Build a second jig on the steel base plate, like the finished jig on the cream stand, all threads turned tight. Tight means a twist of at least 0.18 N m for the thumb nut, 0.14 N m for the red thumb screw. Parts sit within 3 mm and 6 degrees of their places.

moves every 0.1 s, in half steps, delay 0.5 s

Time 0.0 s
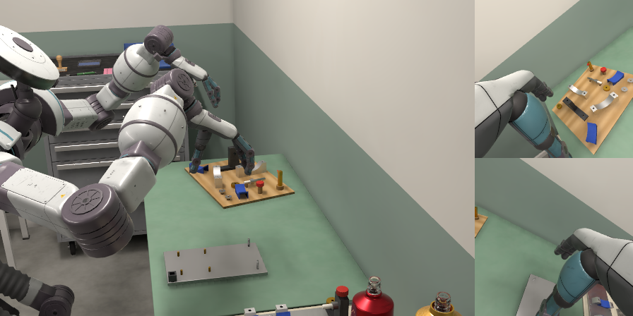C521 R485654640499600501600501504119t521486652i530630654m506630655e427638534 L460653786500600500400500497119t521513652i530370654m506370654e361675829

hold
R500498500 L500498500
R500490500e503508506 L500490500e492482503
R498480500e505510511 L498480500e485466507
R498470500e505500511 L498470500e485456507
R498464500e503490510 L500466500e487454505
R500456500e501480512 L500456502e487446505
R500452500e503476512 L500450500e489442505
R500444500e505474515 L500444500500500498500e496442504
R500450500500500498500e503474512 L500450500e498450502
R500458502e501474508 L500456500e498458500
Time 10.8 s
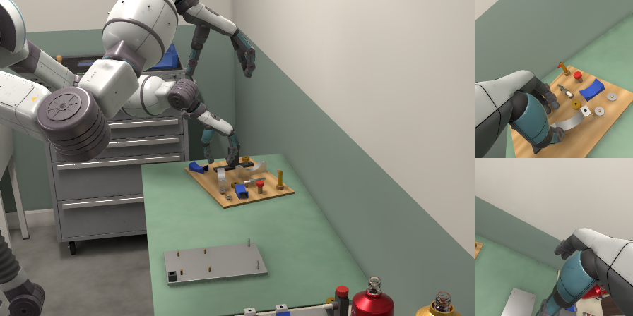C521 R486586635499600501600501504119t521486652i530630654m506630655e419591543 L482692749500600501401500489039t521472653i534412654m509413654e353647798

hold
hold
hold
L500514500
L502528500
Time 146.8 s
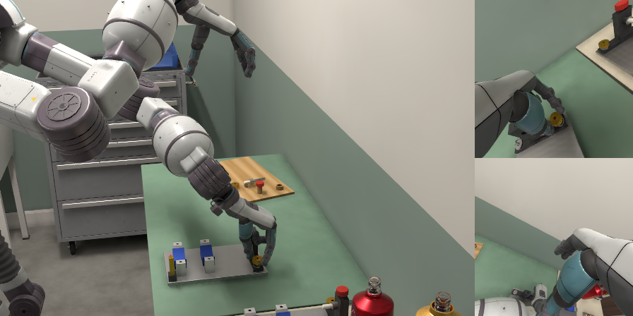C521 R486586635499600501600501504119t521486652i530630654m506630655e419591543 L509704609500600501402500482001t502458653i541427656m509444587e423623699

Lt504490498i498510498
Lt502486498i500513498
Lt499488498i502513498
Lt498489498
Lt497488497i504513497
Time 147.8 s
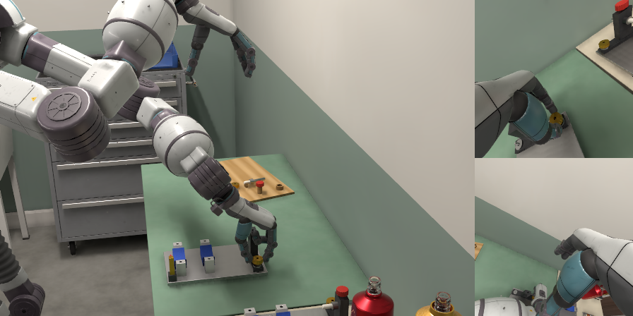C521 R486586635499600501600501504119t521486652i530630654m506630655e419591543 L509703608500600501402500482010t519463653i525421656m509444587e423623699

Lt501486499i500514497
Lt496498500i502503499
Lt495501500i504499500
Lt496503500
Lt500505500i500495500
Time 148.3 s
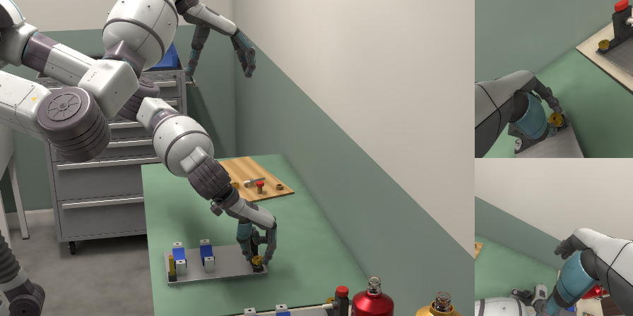C521 R486586635499600501600501504119t521486652i530630654m506630655e419591543 L509703608500600501402500482002t508458653i537426656m509444587e423623699

L500500500t508509500i493492500
Lt515510500i486491500
Lt516508500i484493500
Lt511501499i489500499
Lt506493499i496507499
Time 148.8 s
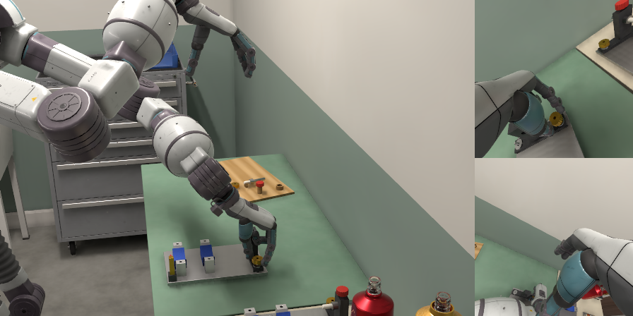C521 R486586635499600501600501504119t521486652i530630654m506630655e419591543 L509704609500600501402500482003t502459653i541426656m509444587e423623699

Lt503487498i500513498
Lt499488498i502514498
Li502513497
Lt497489497i503513496
Lt497488497i505513496
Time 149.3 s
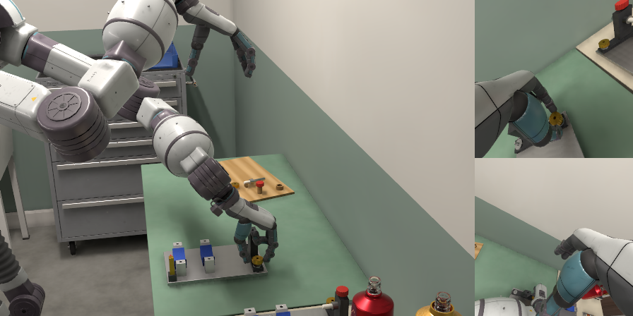C521 R486586635499600501600501504119t521486652i530630654m506630655e419591543 L509704609500600501402500482013t521465653i523419655m509444587e423623699

Lt496487497i506513496
Lt496486498i506514497
Lt497485499i504514497
Lt499485499i503515497
Lt500485498i501515496
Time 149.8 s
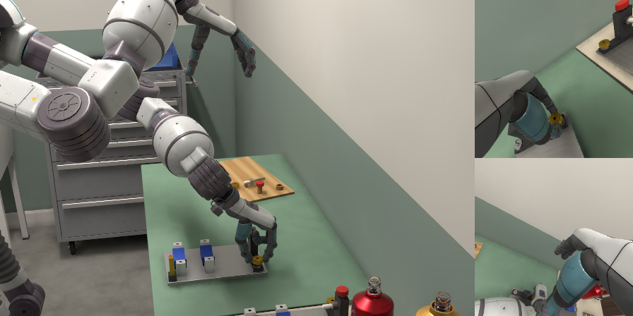C521 R486586635499600501600501504119t521486652i530630654m506630655e419591543 L509704609500600501402500482010t518463653i526422656m509444587e423623699

Lt496497500i503504500
Lt495500500i503501500
Lt495502500i504499500
Lt498504500i502498499
Lt505508500i496493500
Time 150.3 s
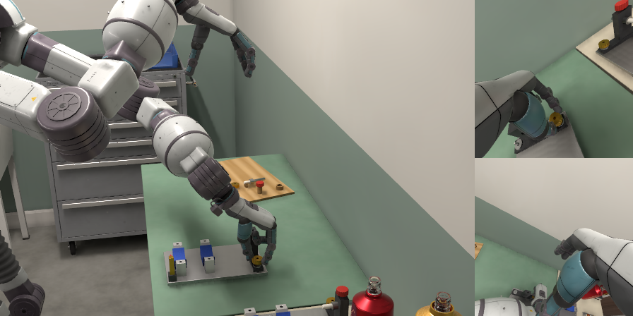C521 R486586635499600501600501504119t521486652i530630654m506630655e419591543 L509704608500600501402500482001t507457653i537427656m509444587e423623699

Lt513510500i488491500
Lt517509500i484492500
Lt513504499i487497499
Lt508497499i494504499
Lt504489498i499511498
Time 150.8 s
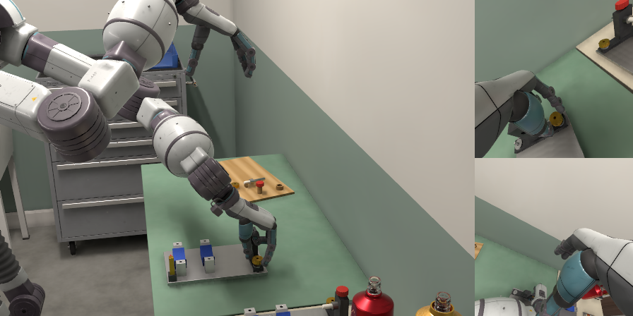C521 R486586635499600501600501504119t521486652i530630654m506630655e419591543 L509704609500600501402500482005t503460653i540425656m509444587e423623699

Lt502487498i501514498
Lt498489498
Lt498489498i503512497
Lt496488498i504513497
Lt496487497i505513496
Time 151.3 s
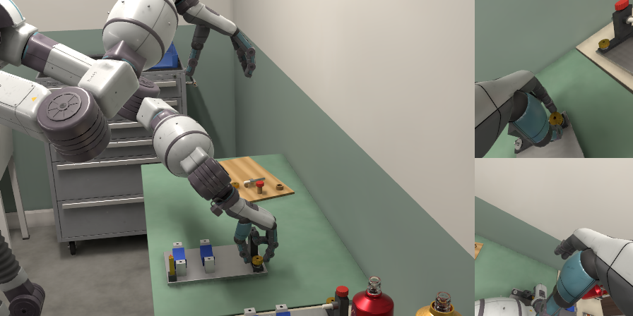C521 R486586635499600501600501504119t521486652i530630654m506630655e419591543 L509704609500600501402500482012t521464653i524420655m509444587e423623699

Lt496486497i505514496
Lt496486498i505515497
Lt498485499i504515497
Lt499485499i502515497
Lt501486498i500515496
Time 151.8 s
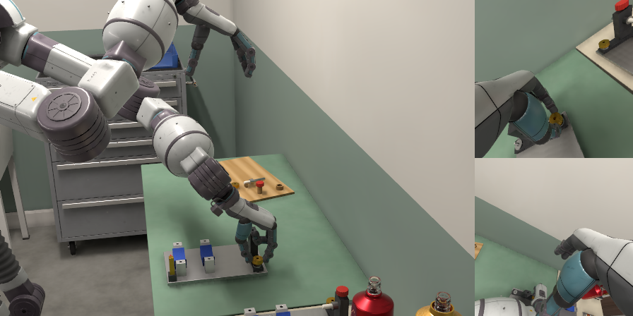C521 R486586635499600501600501504119t521486652i530630654m506630655e419591543 L509704608500600501402500482009t516462653i527421656m509444587e423623699

Lt496498499i503503499
Lt495502500i504499500
Lt496503500i503498500
Lt502506500i499495500
Lt510509500i491492500
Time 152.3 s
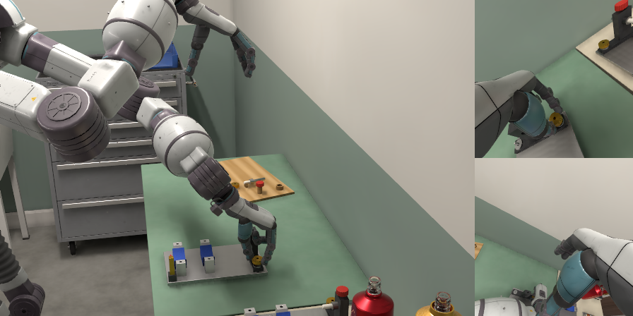C521 R486586635499600501600501504119t521486652i530630654m506630655e419591543 L509703608500600501402500482001t507457653i537427656m509444587e423623699

Lt516510500i485491500
Lt515508500i485494500
Lt510500499i491501499
Lt505492498i497508498
Lt502487498i500513498
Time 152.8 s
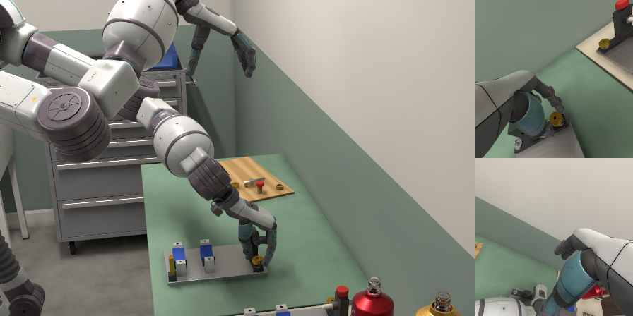C521 R486586635499600501600501504119t521486652i530630654m506630655e419591543 L509704609500600501402500482007t506461653i538423656m509444587e423623699

Lt499488498i502513497
Lt498489498
Lt497489498i504512497
Lt497488498i505513497
Lt496487498i505514497
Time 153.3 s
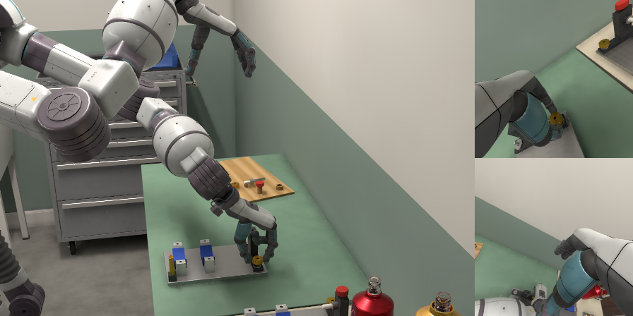C521 R486586635499600501600501504119t521486652i530630654m506630655e419591543 L509704609500600501402500482011t521464652i523421655m509444587e423623699

Lt496486498i505514497
Lt497485498i504515496
Lt498485498i503516496
Lt500486498
Lt496498500i503504500
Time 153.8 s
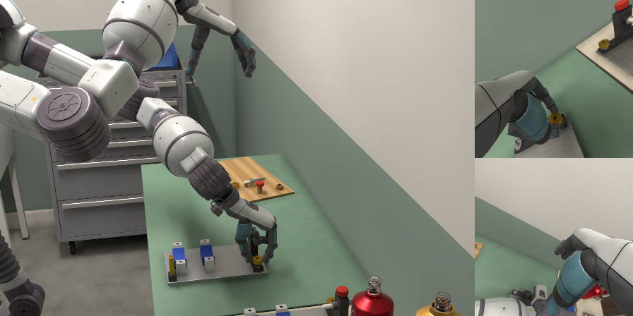C521 R486586635499600501600501504119t521486652i530630654m506630655e419591543 L509704609500600501402500482008t515462653i529422656m509444587e423623699

Lt496501500i504501500
Lt495502500i504499500
L500502500t499504500i501497499
Lt506508500i494492500
Lt514510500i487491500
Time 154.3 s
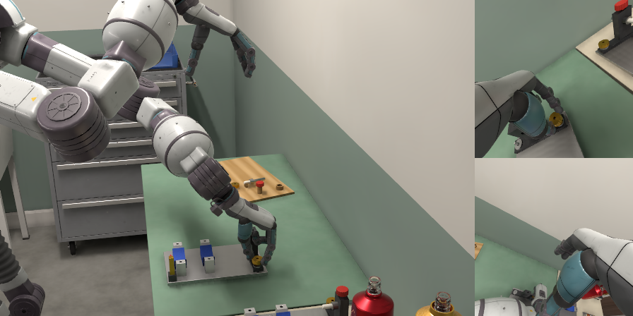C521 R486586635499600501600501504119t521486652i530630654m506630655e419591543 L509704608500600501402500482000t506456653i538427656m509444587e423623699

Lt517509500i484492500
Lt512503500i488498500
Lt507495499i495506499
Lt503488498i499512498
Lt502487497i501514497
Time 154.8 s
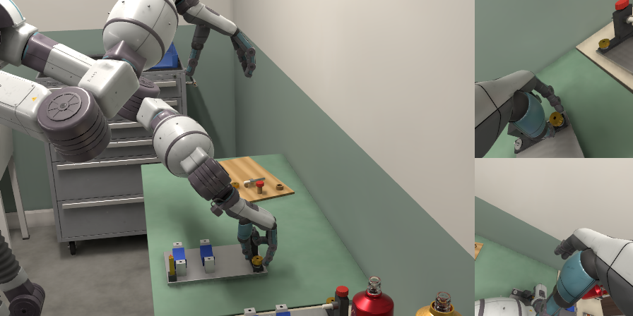C521 R486586635499600501600501504119t521486652i530630654m506630655e419591543 L509704609500600501402500482011t509464653i535420656m509444587e423623699

Lt498489498i502513497
Lt497489498i503512497
Lt497488498i505513497
Lt496487498i505513497
Lt496486498i506514497
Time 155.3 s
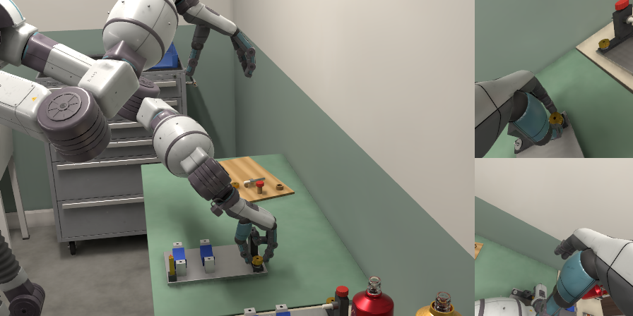C521 R486586635499600501600501504119t521486652i530630654m506630655e419591543 L509704609500600501402500482011t521464653i523421655m509444587e423623699

Lt497485498i505515497
Lt498485498i504515497
Lt500485498i502515496
Li499514496
Lt496499500i503502500
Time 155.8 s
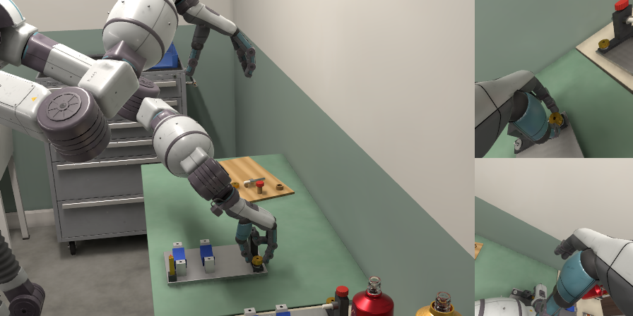C521 R486586635499600501600501504119t521486652i530630654m506630655e419591543 L509704608500600501402500482008t514461653i530422656m509444587e423623699

Lt495502500i504499500
Lt497504500i503497500
Lt503507500i497494500
Lt511510500i490491500
Lt516509500i484491500
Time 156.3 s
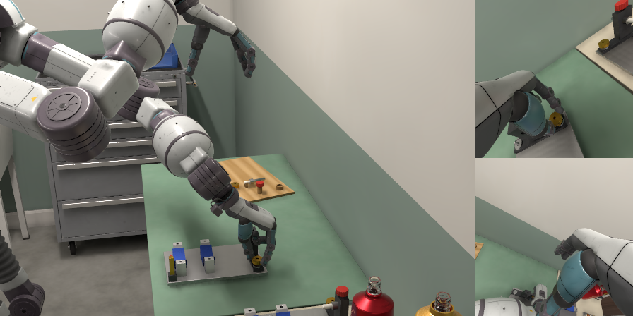C521 R486586635499600501600501504119t521486652i530630654m506630655e419591543 L509704608500600501402500482000t505456653i539428656m509444587e423623699

Lt514505500i486495500
Lt509498499i492503499
Lt504491498i498510498
Lt502487497i501514497
Lt499489498i502513497
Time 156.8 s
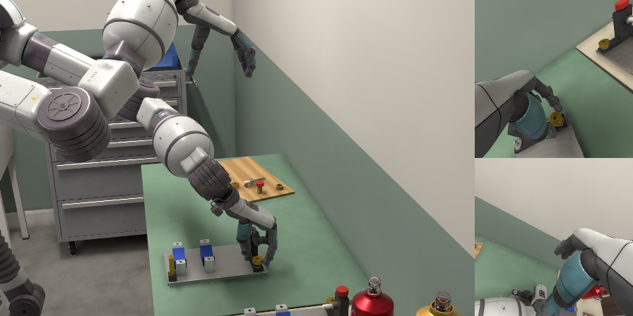C521 R486586635499600501600501504119t521486652i530630654m506630655e419591543 L509704609500600501402500482014t513466653i532419656m509444587e423623699

Lt498489498
Lt497488498i504512497
Lt496488498i505513497
Lt496487498i506514497
Lt496486498i505515497
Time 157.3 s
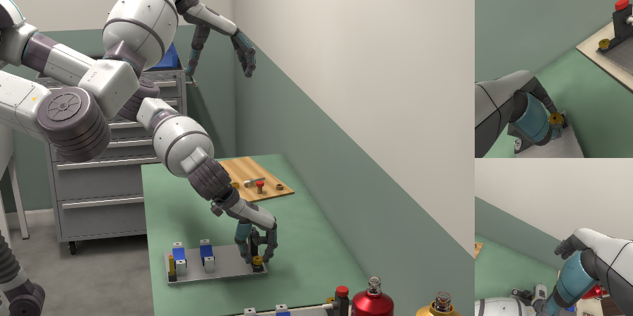C521 R486586635499600501600501504119t521486652i530630654m506630655e419591543 L509704609500600501402500482011t521464653i524421655m509444587e423623699

Lt498485498i504515496
Lt499485498i502515496
Lt501486498i500515496
Lt497498500i503503500
Lt495501500i504500500
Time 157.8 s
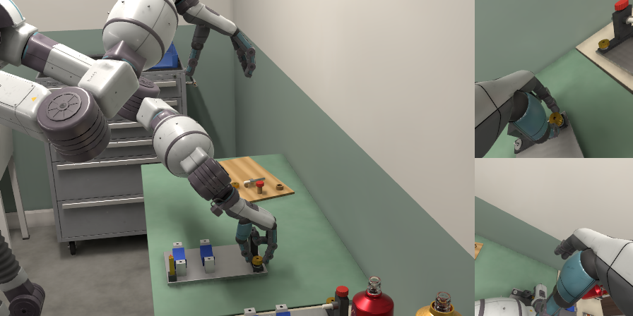C521 R486586635499600501600501504119t521486652i530630654m506630655e419591543 L509704608500600501402500482006t512461653i532423656m509444587e423623699

Lt496502500i504498500
Lt500505500i499495500
Lt508509500i492492500
Lt515510500i486491500
Lt516508500i485493500
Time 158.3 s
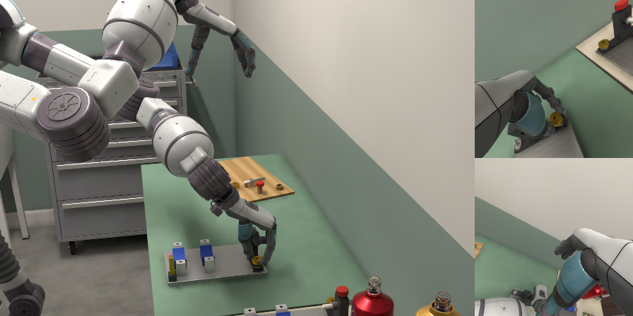C521 R486586635499600501600501504119t521486652i530630654m506630655e419591543 L509704609500600501402500482000t504457653i540428656m509444587e423623699

Lt511501499i490499499
Lt506494499i496507499
Lt503488498i500513498
Lt499488498i501514498
Lt498489498i502512497
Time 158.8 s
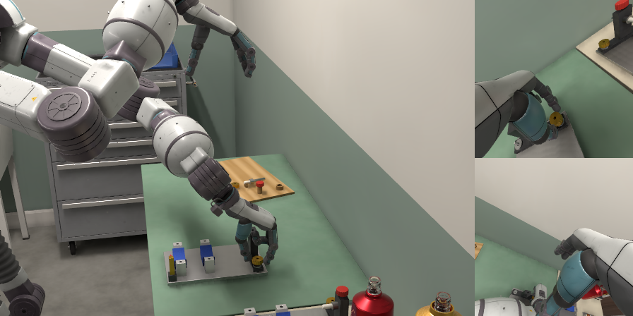C521 R486586635499600501600501504119t521486652i530630654m506630655e419591543 L509704609500600501402500482016t516467653i528418656m509444587e423623699

Lt497489498i503512497
Lt497488498i505513497
Lt496487498i505513497
Lt496486498i505514497
Lt497485498i504515496
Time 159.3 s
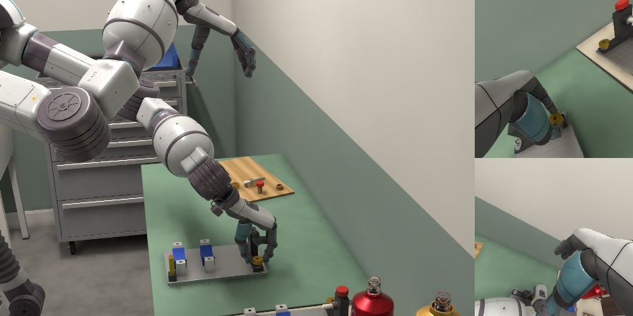C521 R486586635499600501600501504119t521486652i530630654m506630655e419591543 L509704609500600501402500482010t520464653i524421656m509444587e423623699

Lt498485498i503515496
Lt500485498i501515496
Lt496497500i503504500
Lt496500500i504501500
Lt495502500i504499500
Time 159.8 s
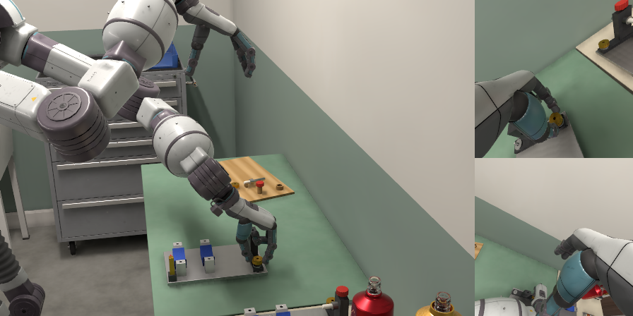C521 R486586635499600501600501504119t521486652i530630654m506630655e419591543 L509704608500600501402500482005t511460653i533424656m509444587e423623699

Lt498504500i502498499
L500500500t505507500i496494500
Lt513510500i489491500
Lt517509500i484492500
Lt513504500i487497500
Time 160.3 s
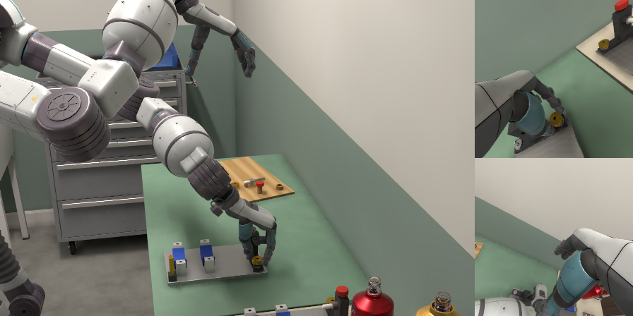C521 R486586635499600501600501504119t521486652i530630654m506630655e419591543 L509704609500600501402500482001t503457653i541427656m509444587e423623699

Lt507497499i493504499
Lt503489498i498511498
Lt502486497i501513497
Lt499488498i502513498
Li503512497
